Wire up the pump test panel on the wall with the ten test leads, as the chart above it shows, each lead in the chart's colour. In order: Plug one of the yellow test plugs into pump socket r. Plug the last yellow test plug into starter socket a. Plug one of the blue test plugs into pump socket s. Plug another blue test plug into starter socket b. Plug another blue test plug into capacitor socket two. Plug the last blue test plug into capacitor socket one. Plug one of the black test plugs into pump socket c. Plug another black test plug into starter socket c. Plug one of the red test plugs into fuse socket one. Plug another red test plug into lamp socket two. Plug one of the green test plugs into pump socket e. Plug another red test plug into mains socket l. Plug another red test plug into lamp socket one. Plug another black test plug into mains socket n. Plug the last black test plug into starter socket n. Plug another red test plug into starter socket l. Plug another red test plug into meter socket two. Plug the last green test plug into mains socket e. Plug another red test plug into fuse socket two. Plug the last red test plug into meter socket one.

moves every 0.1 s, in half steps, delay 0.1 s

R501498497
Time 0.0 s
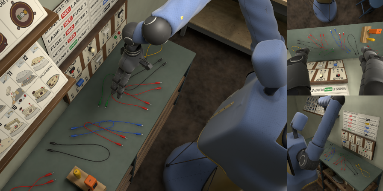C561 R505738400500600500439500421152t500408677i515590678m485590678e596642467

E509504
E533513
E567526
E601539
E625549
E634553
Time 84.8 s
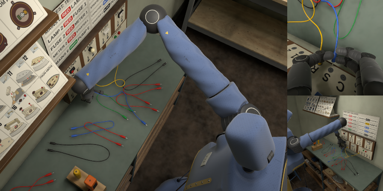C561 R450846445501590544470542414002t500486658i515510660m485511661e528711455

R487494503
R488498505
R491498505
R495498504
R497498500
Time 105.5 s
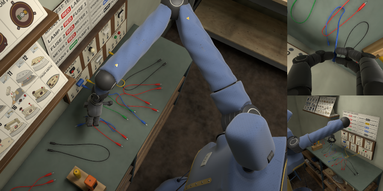C561 R459820394469595495517500401003t500486658i515510660m485511660e559701474

R551390516485516526500e631498559
R544386514484518527500e631500553
R536384511484518524500e619502542
R527384506484518522500e603502530
R517388501485518519500e584498520
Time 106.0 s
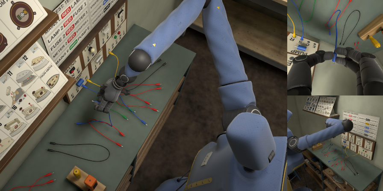C561 R470790398446583490502489401003t500486658i515510660m485511660e590699486

R508392501485518516500e567496513
R506402498486516515500e555494508
R503412497488516513500e548494506
R502418496489514512500e538494504
R503426497491512511500e534496502
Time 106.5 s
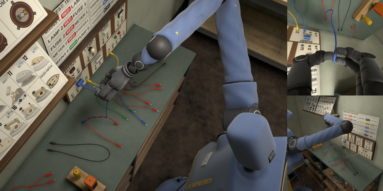C561 R472763399433573489489475404003t500486658i515510660m485511660e603695486

R503432497491512511500e531496502
R503442497492510509500e525496502
R502452496495508507500
R502460496497506505500
R502468496497506505500
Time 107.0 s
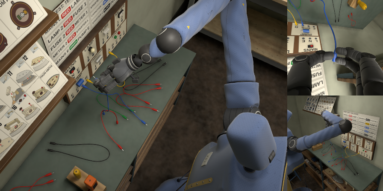C561 R472748399427567491482468407003t500486658i515510660m485511660e608692486

R502476496497504505500
R502484496
hold
hold
R502498496500502500500
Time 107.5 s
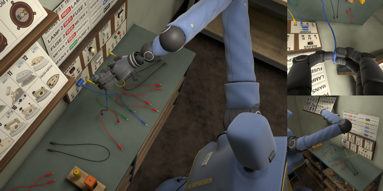C561 R472744399424565491481465408003t500486658i515510660m485511660e609692486

hold
hold
hold
hold
hold
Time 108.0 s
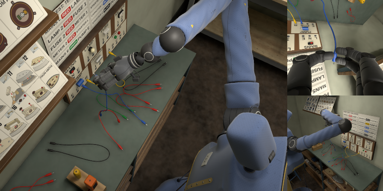C561 R472744399424565492480465408003t500486658i515510660m485511660e609691485

hold
hold
hold
hold
hold
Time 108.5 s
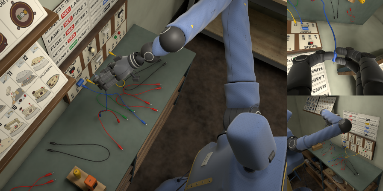C561 R472744399424565492480465408003t500486658i515510660m485511660e609691485

hold
hold
hold
hold
hold
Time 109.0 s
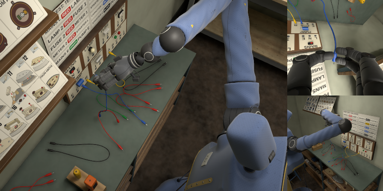C561 R472744399424565492480465408003t500486658i515510660m485511660e609691485

hold
hold
hold
hold
hold
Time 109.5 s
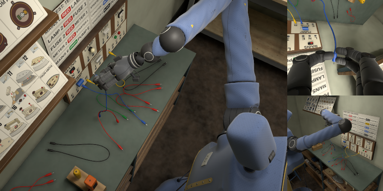C561 R472744399424565492480465408003t500486658i515510660m485511660e609691485

hold
hold
hold
hold
hold
hold
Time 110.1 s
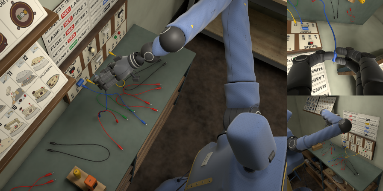C561 R472744399424565492480465408003t500486658i515510660m485511660e609691485

hold
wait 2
R506506492504492499500
R511516485507484496500
R517524483510478496500
R523526480510472496500e523530514
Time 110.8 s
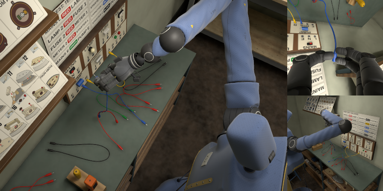C561 R473747397426566488487469406003t500486658i515510660m485511660e609694487

R530522474513466497500
R536516468513462497500
R539508466513458497500
R542502466514456495500
R545498463514454495500e524516509
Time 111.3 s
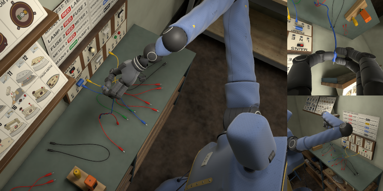C561 R482752390434571474518481404003t500486658i515510660m485511660e614699490

R545498461514454498500e521514506
R544498462516454500500e518512505
R544498462516454500500e512510505
R544496462514454501500e510506502
R542492463514456501500e508502503
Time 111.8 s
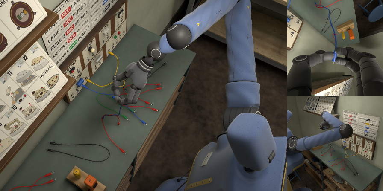C561 R494752381449576460556493417002t500486658i515510660m485511660e617700490

R536474468511464501500e507494499
R527454476508472501500e507488496
R517442486504484502500e510486494
R506442492e513486494
R502448496
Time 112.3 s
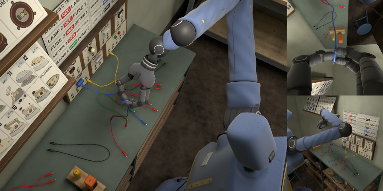C561 R501743375458578454575501433002t500486658i515510660m485511660e618695488

R500454497
R500462497
R502468496
R502474496
R502482496
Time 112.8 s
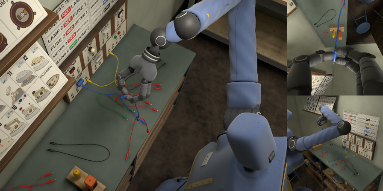C561 R501733375458578454575500433003t500486658i515510660m485511660e618692486

R502490496
hold
hold
hold
hold
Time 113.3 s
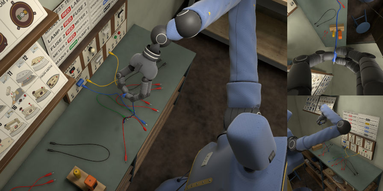C561 R501732375458578454575500433002t500486658i515510660m485511660e618691486

hold
hold
hold
hold
hold
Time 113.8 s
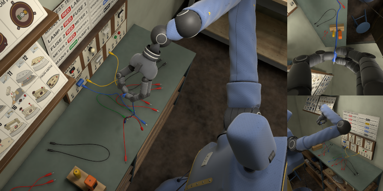C561 R501732375458578454575500433002t500486658i515510660m485511660e618691486

hold
hold
hold
hold
hold
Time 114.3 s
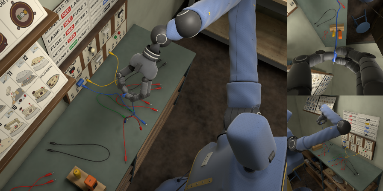C561 R501732375458578454575500433002t500486658i515510660m485511660e618691486

hold
hold
hold
hold
hold
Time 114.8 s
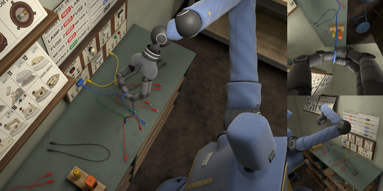C561 R501732375458578454575500433002t500486658i515510660m485511660e618691486

hold
R494502500499508498500
R487508503497514497500
R483512504496520498500e504506502
R480514507495524497500e505504503
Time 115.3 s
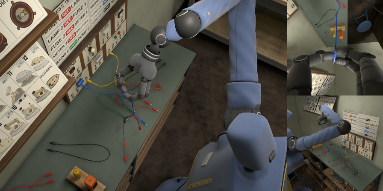C561 R499733376456578455570498429002t500486658i515510660m485511660e618691486

R477518510493530498500
R472522511493534498500
R468524512490538498500
R464524513489542499500
R461530516489546499500e485498498
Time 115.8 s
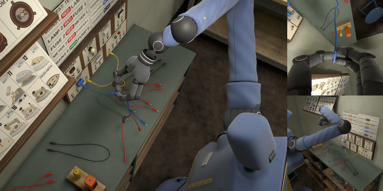C561 R491739380446576464545490411002t500486658i515510660m485511660e614691486

R458536518489550499500e478490493
R453542522490552501500
R449550526490550501500
R448556532492542499500
R452560534493534498500e459510499
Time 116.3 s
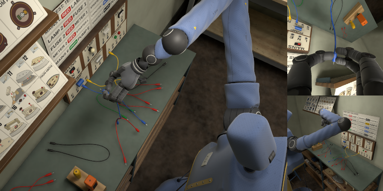C561 R478751387435574483504480402002t500486658i515510660m485511660e603689483

R455562537495526497500e464516502
R461562537497520497500e470524508
R466562537498514494500e475530511
R470562539498512494500e481534514
R476558539498510494500e488536516
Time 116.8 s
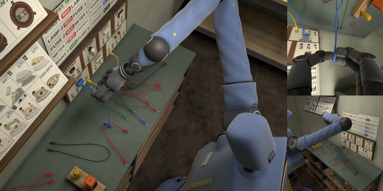C561 R467768398436576492484476404002t500486658i515510660m485511660e594694484

R483552539499508493500e493534517
R488546535499504493500e499532514
R491540529499504493500
R495534525498504494500
R496528522499502496500
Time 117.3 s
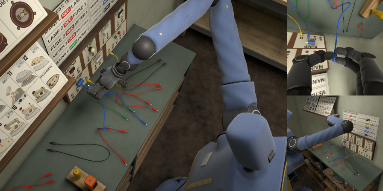C561 R463781408441580494477475406002t500486658i515510660m485511660e592700487

R497522518499500496500
R499518514500502497500
R501508507500502497500
hold
hold
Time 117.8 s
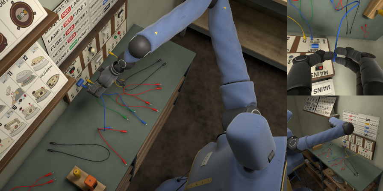C561 R462787413443582493475475406002t500486658i515510660m485511660e592703488

hold
hold
hold
hold
R509504511t500510494i500492496m500491495
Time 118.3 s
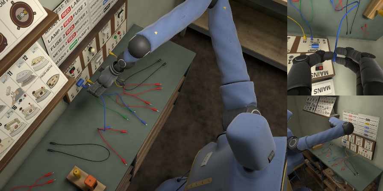C561 R462787412443582494475475406002t500486658i515510660m485511660e592703488

R515512527499500498500t500511494e533522516
R521518540496502498500e544530520
R524520546496502498500e548536522
R530526553496502495500e556544525
R533528559496502495500e559546523
